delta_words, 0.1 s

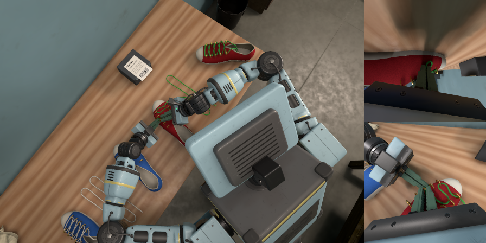R -71 1092 224, -72 68 -15, -14 6 99, 8. L -104 1121 209, 46 59 66, -69 -24 69, 2. Base. Camera 1175, 1 98 19, 100 -1 0

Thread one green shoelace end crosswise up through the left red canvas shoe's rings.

R left 2 down 1 near 1 tipaway 0 open 1 L down 1 close 2 B500500500
